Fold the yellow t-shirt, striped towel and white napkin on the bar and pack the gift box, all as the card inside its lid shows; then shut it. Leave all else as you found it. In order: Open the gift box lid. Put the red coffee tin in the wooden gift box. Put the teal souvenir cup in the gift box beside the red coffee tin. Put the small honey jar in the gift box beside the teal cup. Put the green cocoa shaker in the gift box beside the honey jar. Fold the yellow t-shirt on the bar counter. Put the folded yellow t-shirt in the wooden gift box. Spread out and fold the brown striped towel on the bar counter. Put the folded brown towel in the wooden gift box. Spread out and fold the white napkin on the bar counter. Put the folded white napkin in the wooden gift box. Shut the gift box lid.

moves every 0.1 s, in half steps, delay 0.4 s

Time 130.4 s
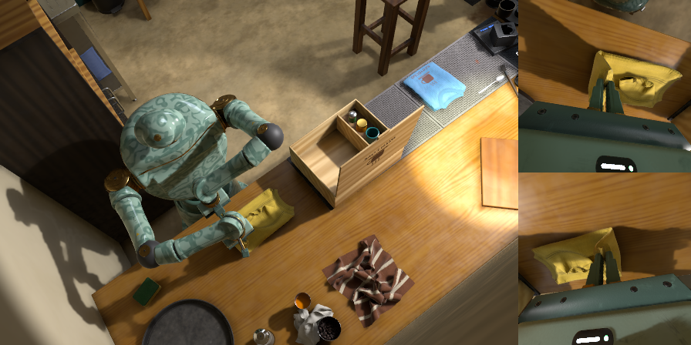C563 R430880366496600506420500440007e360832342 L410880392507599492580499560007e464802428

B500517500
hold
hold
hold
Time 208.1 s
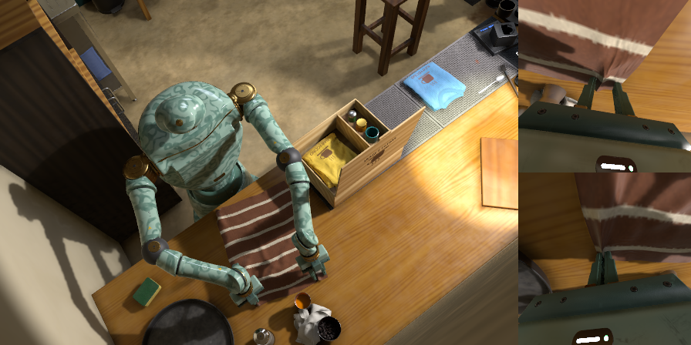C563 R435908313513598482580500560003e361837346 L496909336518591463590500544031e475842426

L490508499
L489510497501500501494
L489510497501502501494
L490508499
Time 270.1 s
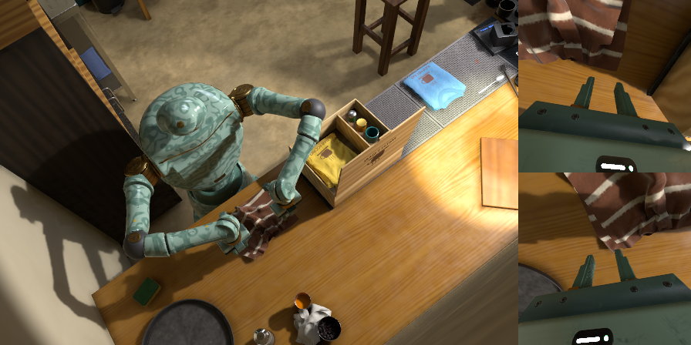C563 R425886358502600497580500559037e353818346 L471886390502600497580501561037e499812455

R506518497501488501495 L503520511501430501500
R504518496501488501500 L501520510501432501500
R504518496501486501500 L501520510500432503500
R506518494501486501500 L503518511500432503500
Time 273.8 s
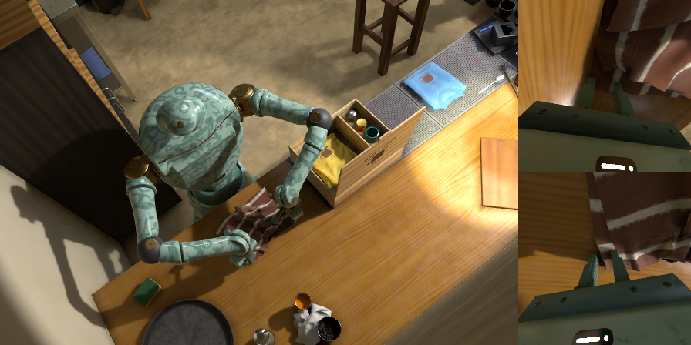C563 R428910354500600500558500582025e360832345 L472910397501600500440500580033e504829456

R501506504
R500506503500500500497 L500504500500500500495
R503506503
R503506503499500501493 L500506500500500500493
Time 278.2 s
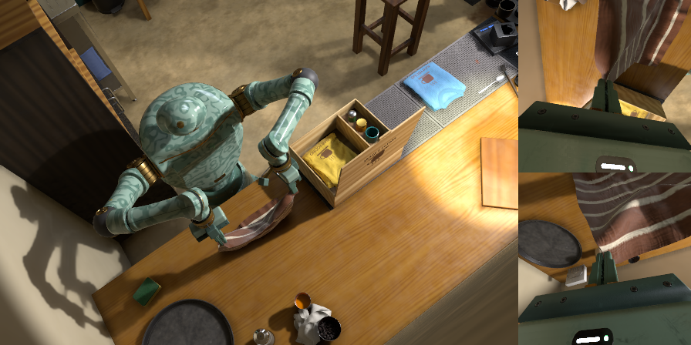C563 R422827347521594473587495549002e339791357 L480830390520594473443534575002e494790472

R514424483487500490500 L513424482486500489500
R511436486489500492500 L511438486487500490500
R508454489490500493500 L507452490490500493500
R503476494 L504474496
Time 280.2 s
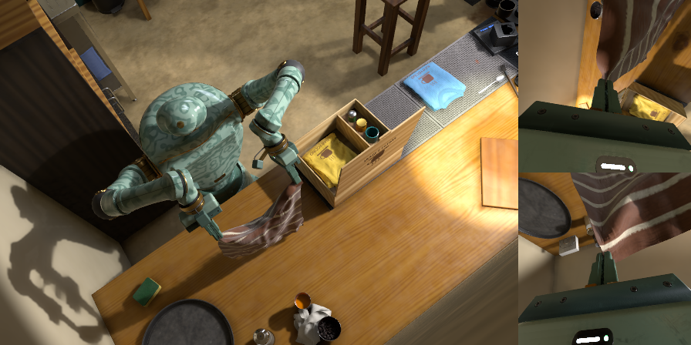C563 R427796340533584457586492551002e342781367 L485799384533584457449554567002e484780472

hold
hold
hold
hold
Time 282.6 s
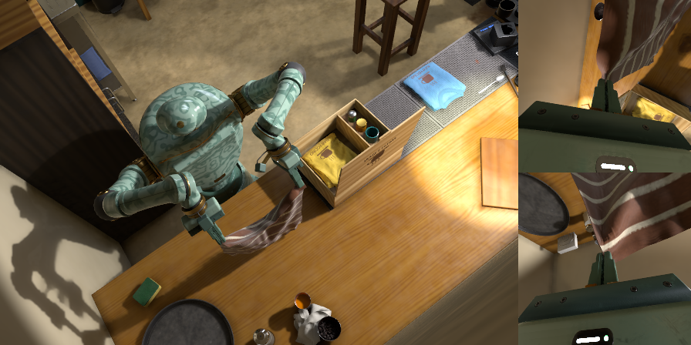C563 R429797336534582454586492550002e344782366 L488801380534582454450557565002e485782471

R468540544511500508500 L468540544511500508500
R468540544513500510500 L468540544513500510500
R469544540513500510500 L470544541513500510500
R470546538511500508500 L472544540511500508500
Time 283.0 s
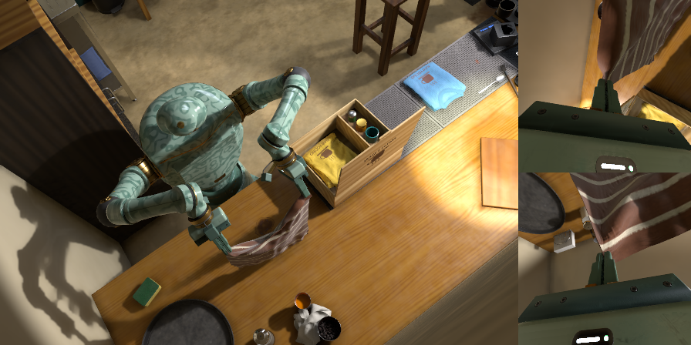C563 R431805332535581452586492550002e344786362 L491809377536581453451559565002e488785469

R472546540510500507500 L472544540510500507500
R472544540510500507500 L472544540510500507500e510506516
R472544540511500508500 L473546538510500507500
R470546538511500508500 L472546537511500508500
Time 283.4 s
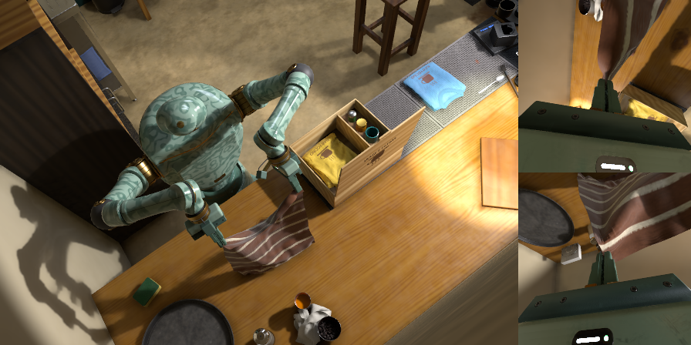C563 R425813341530586459587493550002e339787361 L484817385530586460448550569002e491787473

R472544537510500507500 L472544537511500508500
R472544537510502507500 L470544538510500507500
R472544540510502507500 L472544540510500507500
R472544540511500508500 L472544540510500507500
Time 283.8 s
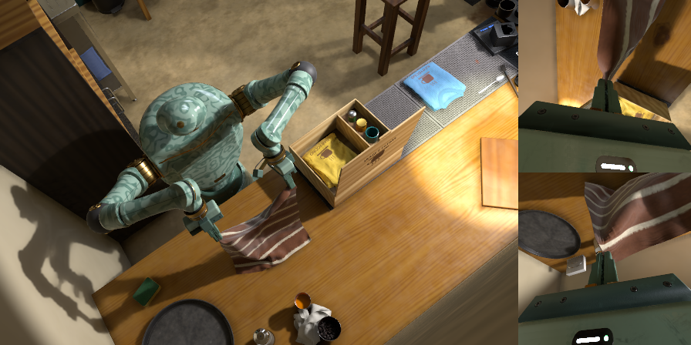C563 R419823349526590465587494549002e334790359 L478827393526590466446543572002e494788477

R472546540511498508500 L472546540511500508500
R472546537510498507500 L472546537511500508500
R473546535510498507500 L473546538511500508500
R472544537511496508500 L473546538510500507500
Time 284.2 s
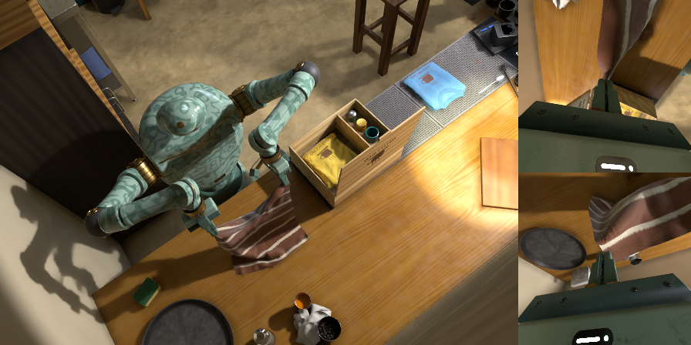C563 R413833356521594471587495548002e331793357 L472837401521594472444535575002e497791478

R473546538510496510500 L473546538510500507500
R473546538510496510500 L472546537511500508500
R472546537511496508500 L472544537511500508500
R472546537510496507500 L472546537511500508500
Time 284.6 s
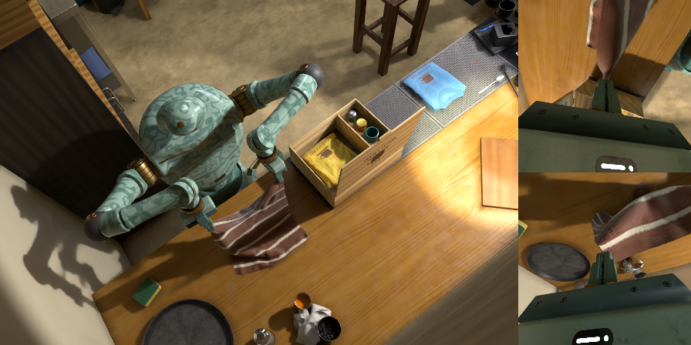C563 R407842364516596479587496549002e329797354 L466846409516597479442526577002e499795479

R472544537510498507500 L472546537511500508500
R475542537509498508500 L475544537510500507500
R479536530509498508500 L479536530507500507500
R485526521506498506500 L485526521506500506500
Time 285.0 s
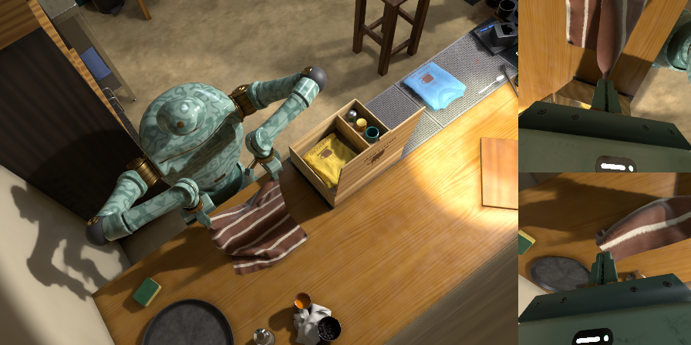C563 R402852372510599486585498552002e329801352 L461856416511598486441517579002e502799478

R492514511 L490512513
hold
R499498501
hold
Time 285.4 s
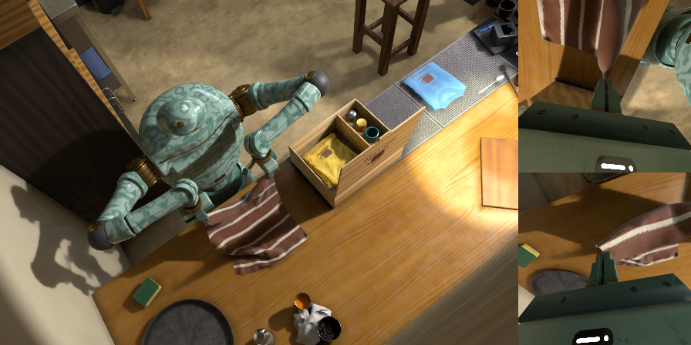C563 R397861379505600492585500553002e329805350 L455865423505600493440509579002e504803477

hold
L500500500
hold
L500500500
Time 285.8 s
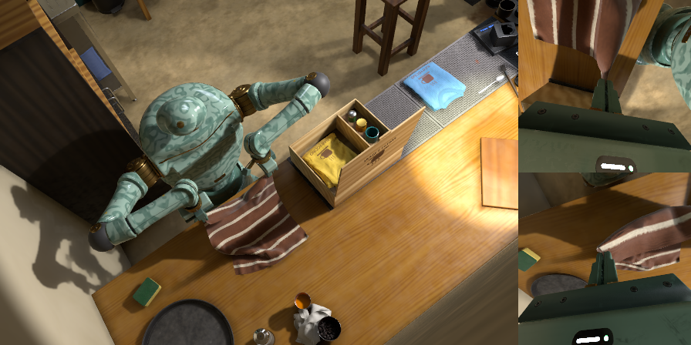C563 R395863380504600494584500554002e329806349 L454867425504600494440507579002e504804477

R500498500
hold
R500500500
hold
R499496501 L501494501e497494503
R497486503 L500486503e494488506
R496476504 L497476506
R496466504501500501500 L494468506
R497460506 L496462504
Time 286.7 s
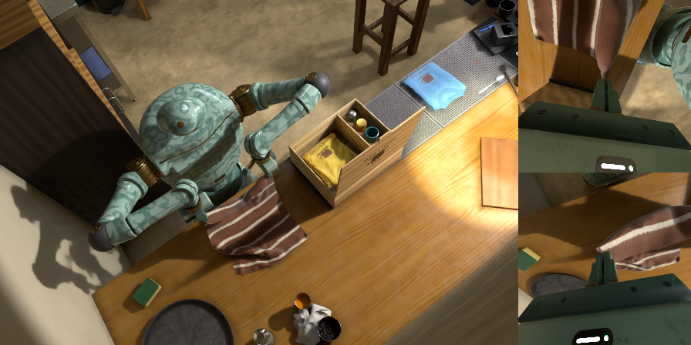C563 R396863380504600494584500554002e329806349 L454867425504600494440507580002e504804477

R496460507 L496460507
R494460506500498500500 L496460507
R494460506 L496460507503500500500
R494460506 L497460506
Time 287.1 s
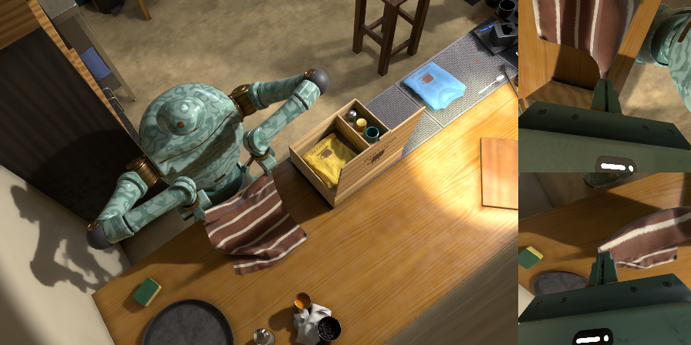C563 R395857381504600494584500554002e328804351 L454862425504600494440507579002e503802478

R494460506 L497460506
R496464507 L497464506
R497472506 L497472506
R497482503 L497482503500502500500
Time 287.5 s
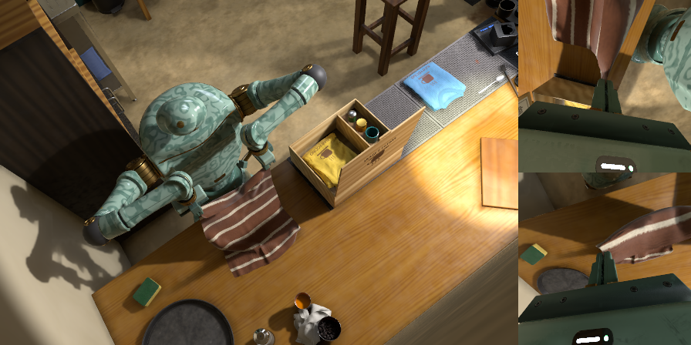C563 R394849382504600495584500554002e327800353 L453853426504600495440507580002e502798480

hold
L499498501500500500500
hold
hold
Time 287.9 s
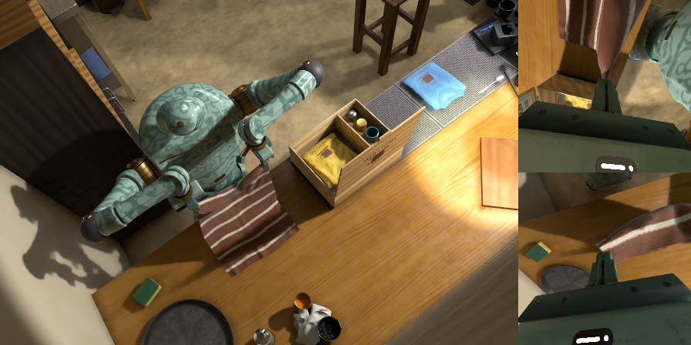C563 R393843383504600494584500555002e326797355 L453847427504600495440506580002e500795482

hold
hold
hold
hold
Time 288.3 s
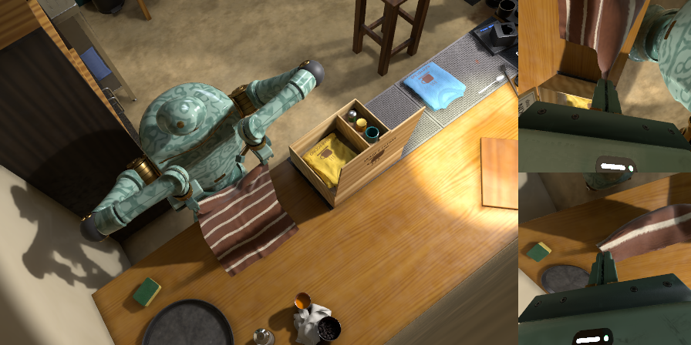C563 R393842383504600495584500554002e326797355 L453846427504600495440507580002e500795482

R497506503 L497506503
R494516509503500500500 L494516509501500501500
R492528511504500501500 L492528511503500503500
R490536516506500503500 L489536514504500504500
R490540516504500504500e501510493 L489540514504500504500
R490540513504500504500e501512493 L489540514504500504500
R494540509 L493540510e506514491
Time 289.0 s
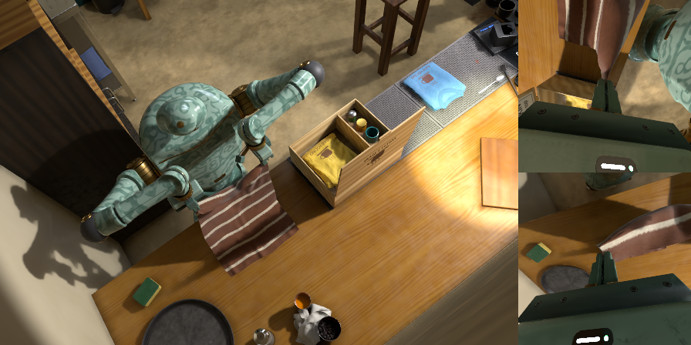C563 R393844383504600495584499554002e326798354 L452848428504600495440506580002e500796482

R497542503 L499544504503500500500e507514490
R499544501503500500500 L500544500501500501500e506516489
R499542501 L499542501501500501500
R500534500 L500534500501500501500
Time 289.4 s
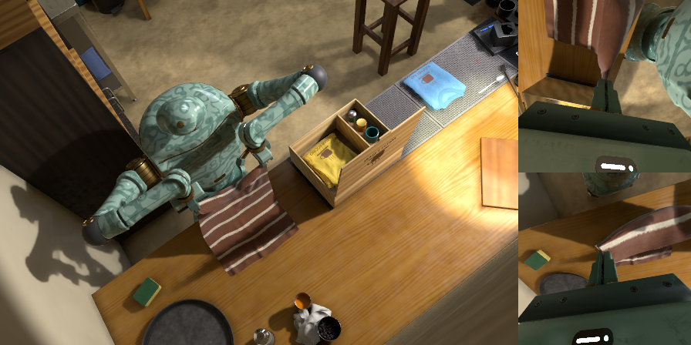C563 R391852386501600498584500555002e326801353 L450856431501600498440502580002e502799480

R500524500 L500524500
R500512503 L499512501
R499504501
hold
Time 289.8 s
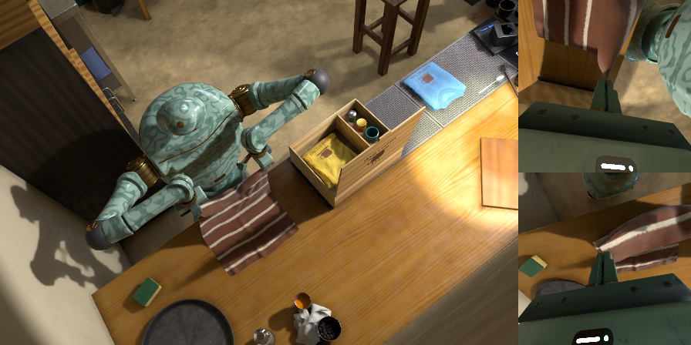C563 R391861387501600500584499555002e327805350 L450865431500600499440501580002e504803478

hold
hold
hold
R503502492 L504504490
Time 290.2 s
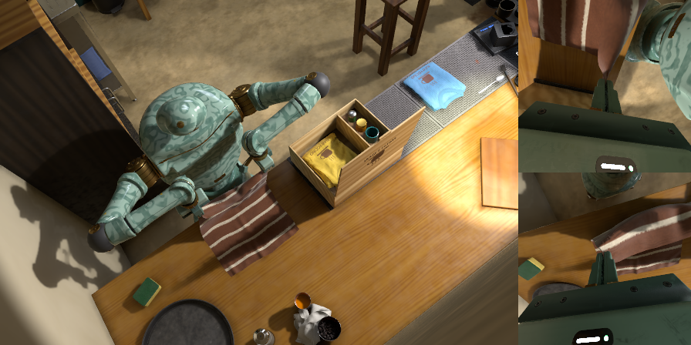C563 R391865387501600500584499555002e328807349 L450869431500600500440500580002e504804477

R507508479500502503500 L507508479
R514514463 L511514466
R517518455 L515516456
R518522450 L515520453
R518526450 L514522455
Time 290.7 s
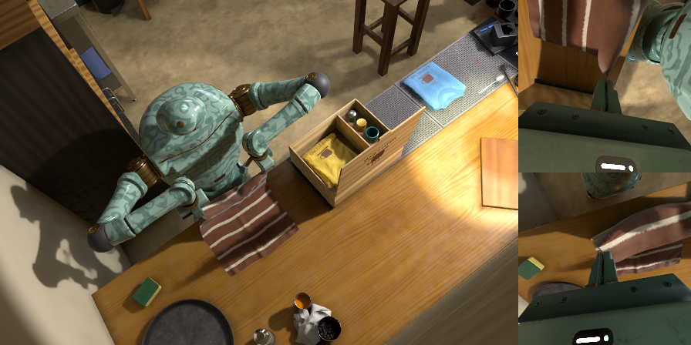C563 R391865385501600500584499555002e327807349 L450869430500600500440500580002e504804477

R517530455 L515528459
R517534458 L515532462
R518536459499498499500 L515534465
R518536462 L515532465
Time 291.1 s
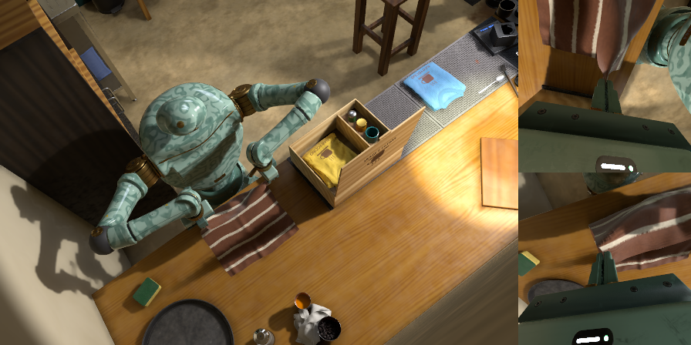C563 R395869376499600501584500554002e328810348 L453873421500600500440500580002e504806472

R518536462500498500500 L514532463
R518536462 L514532463
R517540463499498499500 L515536467
R520544466499498499500 L515540470
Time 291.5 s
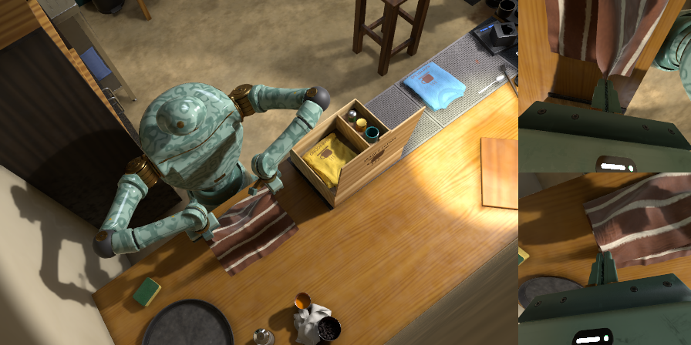C563 R398877367499600500584500555002e329814346 L457880413500600500440500580002e504810466

R518544470500496500500 L517540472
R518544470 L517540472
R520544469499498499500 L515540473
R518546470499498499500 L515540473
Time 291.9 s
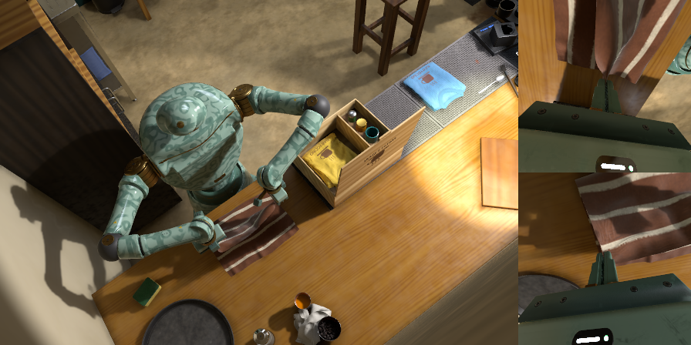C563 R402886359499600500583500556002e332818345 L460888405500600500440500580002e503814461

R518546473499496499500 L515540476
R517546474 L517540477
R513538482500498500500 L513534482
R510528487500498500500 L510524487
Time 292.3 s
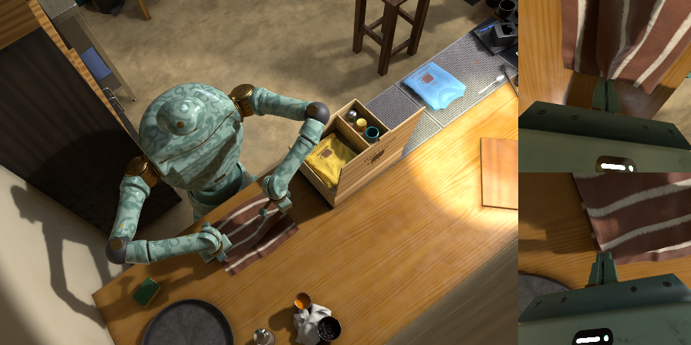C563 R406895352499600500582500558002e336823343 L464896399500600500440500580002e503820457

R504514493 L506512494
hold
L499498501
hold
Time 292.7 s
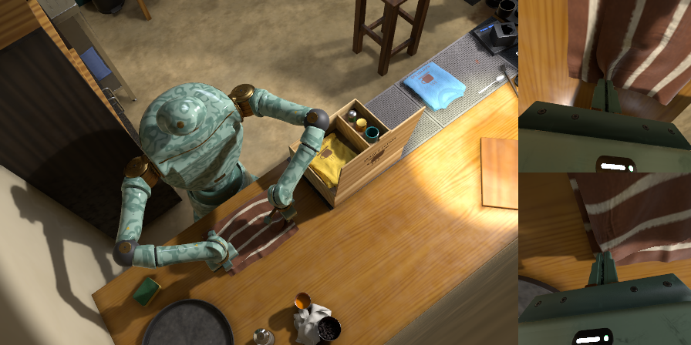C563 R410904348499600501580500559002e340828342 L467904395500600500440500580002e502825453

hold
hold
L499498501
hold
L499498501
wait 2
R503500497 L501500499
R504500493 L506500494
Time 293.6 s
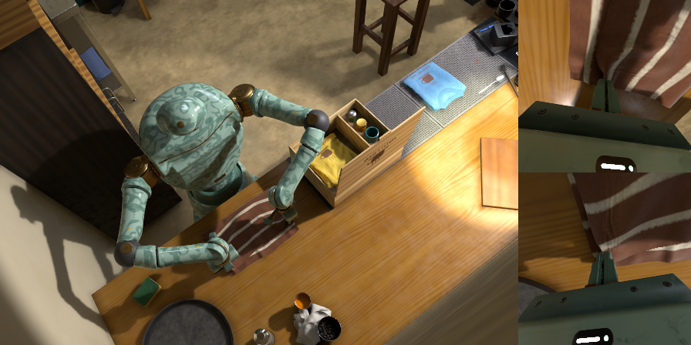C563 R410906347499600500580500560002e341829342 L467905394500600500440500580002e502826453

R508500489499500499500 L508502489
R510502484 L511502486
R510506484 L511508486
R507512487 L511512489
R506512491 L508512491
R503510494 L506508494
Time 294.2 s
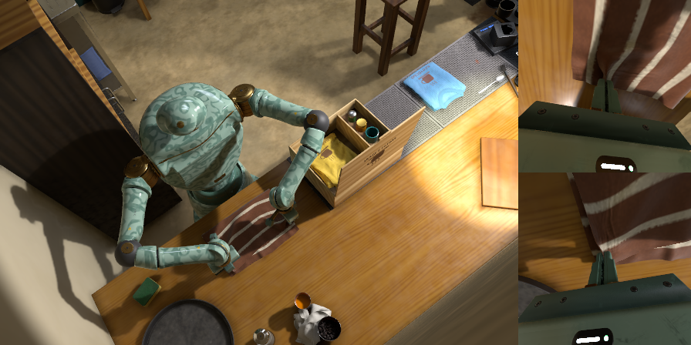C563 R411906346500600500580500560002e341829342 L468905393500600500440500580002e502826452

hold
hold
hold
hold
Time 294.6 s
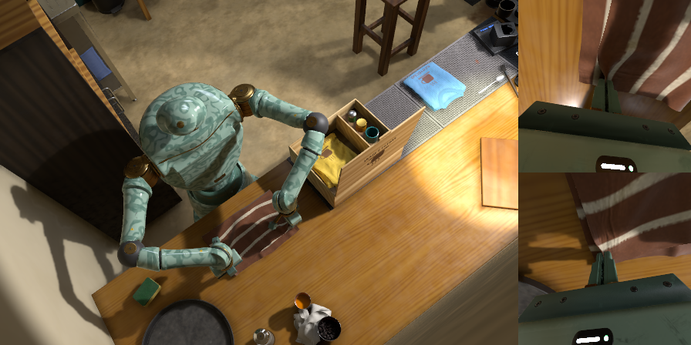C563 R413908343500600500580500560002e343830342 L471907390500600500440500580002e501827451

hold
R496498496500500500513 L504500496500500500512
R489498492500500500526 L508498489500500500526
R479496485 L511496483
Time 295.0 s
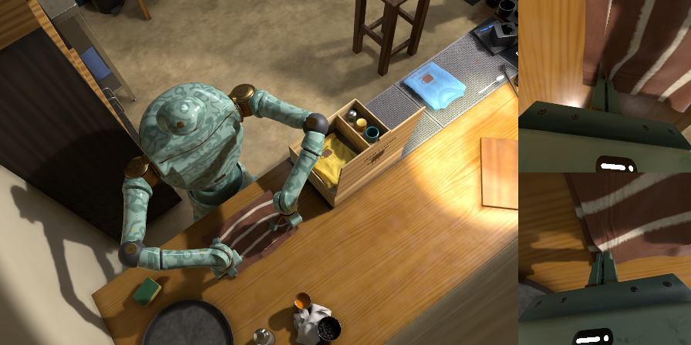C563 R413909342500600500580500560002e343831342 L471908390500600500440500580002e501828451

R472490480 L513490482
R477464486 L508464489
R490442496 L504442496
R499454501 L501454501
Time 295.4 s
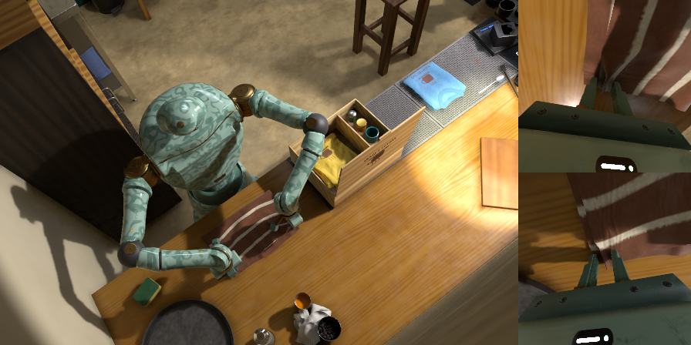C563 R412908341500600500580500560028e342831342 L472908389500600500440500580028e501828450

R500482503500498500500 L500482503
hold
hold
R494492517 L491492492500514500500
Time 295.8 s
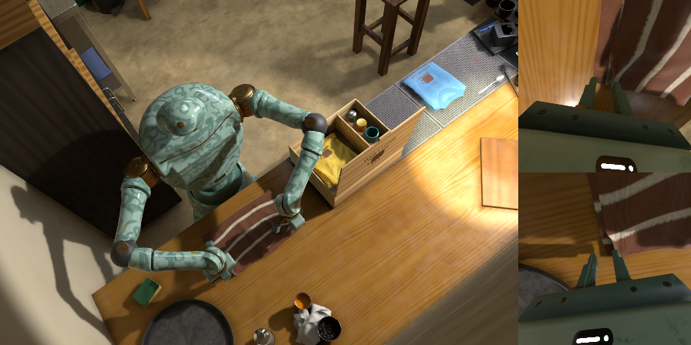C563 R408902338500600500580500560028e338827343 L474902386500600500440500580028e500825450

R490484538500500500505 L482486482500530500503
R485474561499502499500 L470480470499548499500
R482468575499502499507 L463476463499560499500
R481464585 L460474461499568499500
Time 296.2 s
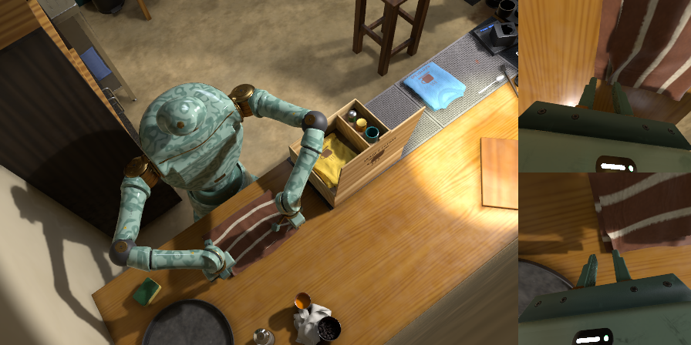C563 R408900338500600500580500560028e337826343 L474900386500600500440500580028e500824451

R482466586500500500509 L462474459499570499500
R495476588 L462484462499566499500
R506488590e537484503 L460494463500562500503
R519498592 L460502466500560500500
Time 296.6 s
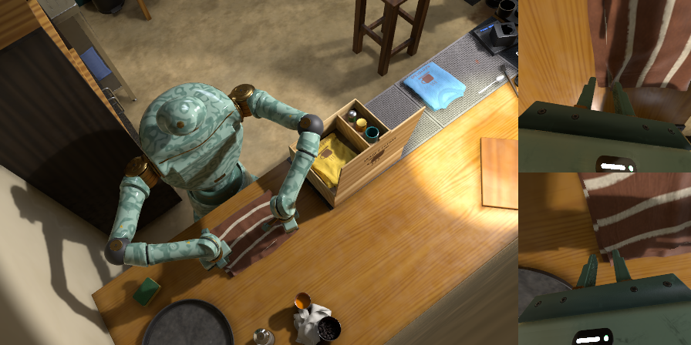C563 R405895350501600499580500560028e334824343 L469896381500600500468500595031e496821445

R526504590 L462506468500558500500
R527506589 L462508470500556500500
R529506590500500500503 L462508470500556500500
R529504590 L462506470500556500500
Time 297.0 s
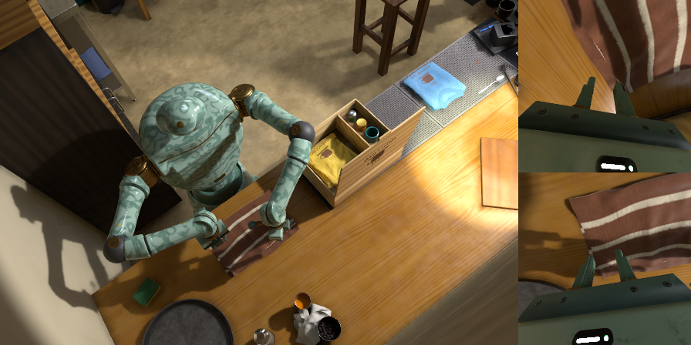C563 R404890367501600498580500560037e336820344 L461893372501600499515501599034e488820437

R527504589 L462506470500556500500
R521504572 L469506475500546500500
R514504554 L479504482500534500500
R509502528 L490500490500518500500
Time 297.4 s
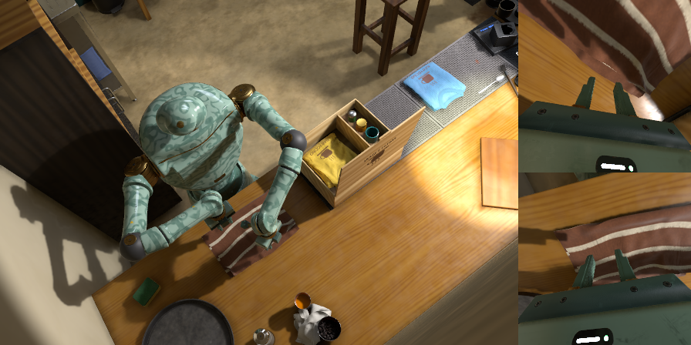C563 R409891386501600498580500560037e352820345 L453894365500600499554501584034e480822430

R503500511 L494500497
hold
hold
R501508499 L501506501
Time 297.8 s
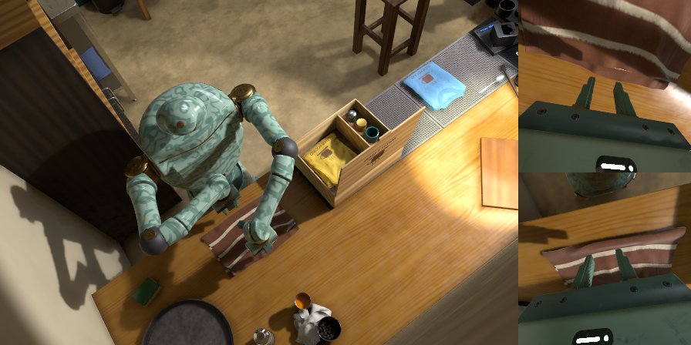C563 R414892401501600498580500560040e366821349 L447896360499600500578500562034e473824425

R501520496 L501514501
R503532494 L501526501
R504540493501500501500 L500532500
R504544493 L501536501
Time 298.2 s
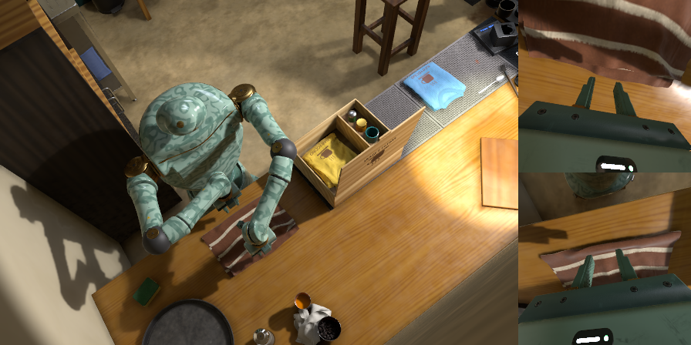C563 R414892403501600498580500560040e368821349 L446896359499600500580500560034e472824425

R503542492 L501534501499500499500
R501536493 L501528501
R501526496500498500500 L499520501
R501512499 L499510501
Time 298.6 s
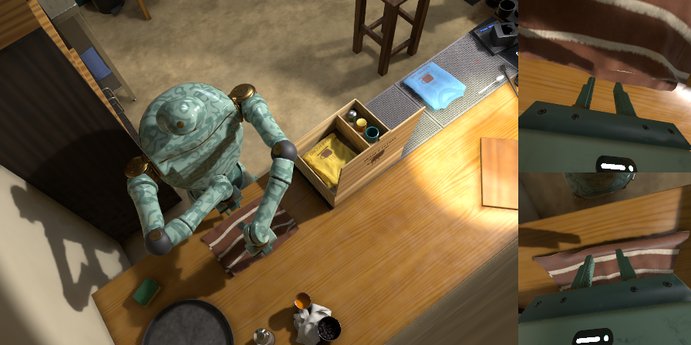C563 R415898401501600499580500560040e368825349 L446901360499600500580500560034e473827424

hold
hold
hold
hold
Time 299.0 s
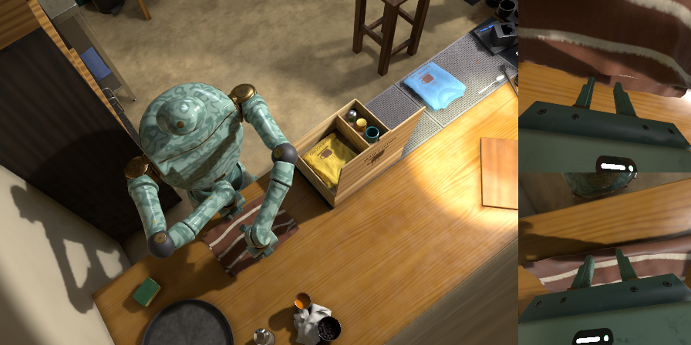C563 R416906400501600499580500560040e369829349 L446907360500600500580500560034e473831424

R499506501 L500506500
R497520503499502499500 L500516500
R497524503 L499520501501500499500
R499516501 L499516501
R500508500 L499512501
L499510501
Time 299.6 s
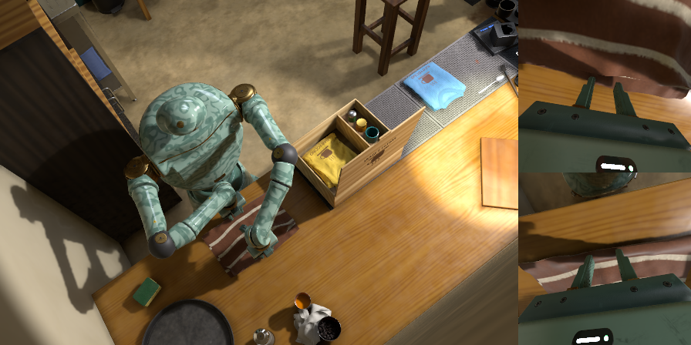C563 R416907400501600499580500561040e369830349 L447908360500600500580500560034e473831424

R500506500 L499508501501500501500
R500506500500500500500
hold
R500504500
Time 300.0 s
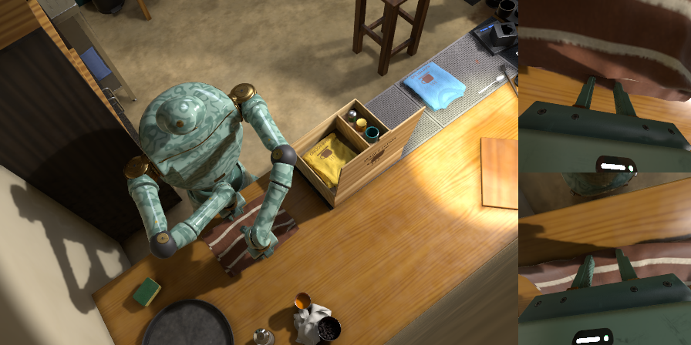C563 R415910400501600498580500560040e370831349 L447910360501600500580500560034e472833423

L499506501
hold
hold
hold
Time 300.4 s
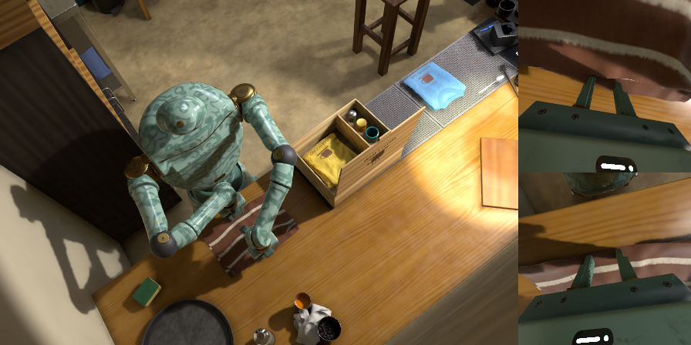C563 R415910400501600498580501560040e370831349 L447910360500600500580500560034e472833423

R500504500500500500495 L499506501500500500496
hold
R500506500
hold
R500504500500500500494 L499506501500500500496
hold
L501508501500500500497
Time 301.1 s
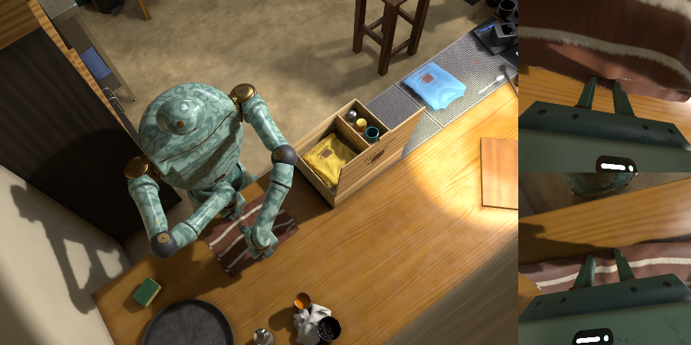C563 R415910400501600498580501560035e370831349 L446910360500600500580500560031e472833423

hold
R500506500500500500495 L501506501503500500497
hold
R500506500501500501497
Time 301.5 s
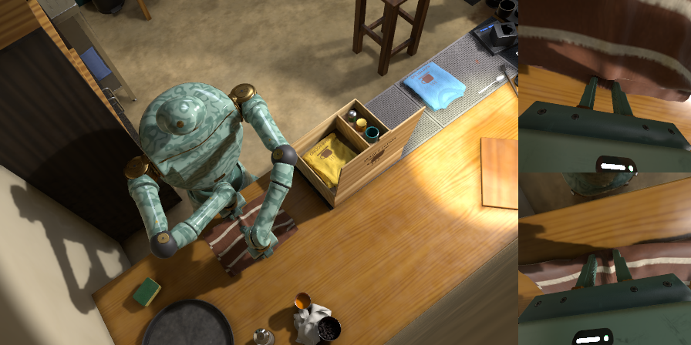C563 R415910400501600498580501560030e370831349 L446910360500600500580500561024e472832423

R500504500 L500508500
R500504500500500500496 L500508500500502500496
hold
R499506499 L501506501500500500497
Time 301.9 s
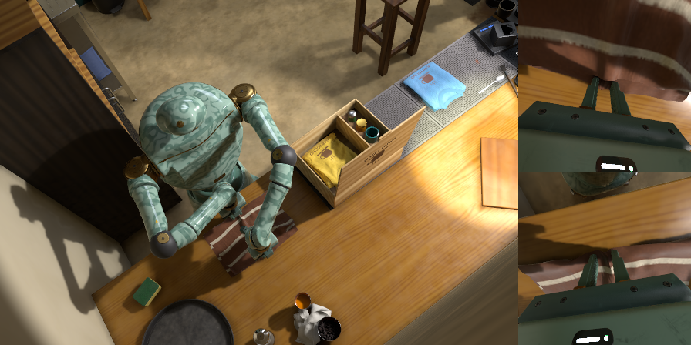C563 R415910400501600498580501560023e370831349 L446910360500600501580500561022e472833423

hold
R500506500500500500494 L501506501500500500497
hold
hold
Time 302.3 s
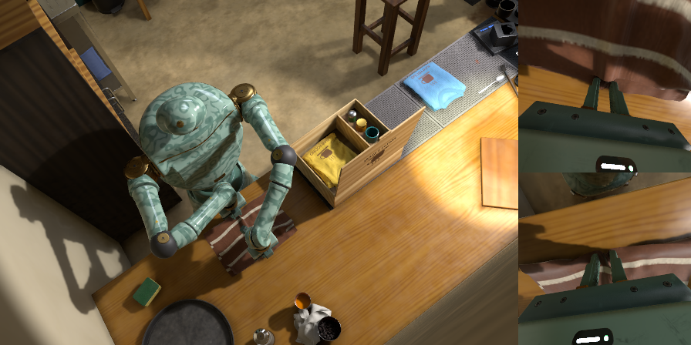C563 R415910400501600498580501560020e370831349 L446910360500600500580500560016e472833423

R500504500
R500504500500500500493 L500508500500500500493
R500506500500500500493 L499508501500500500493
hold
L501506501
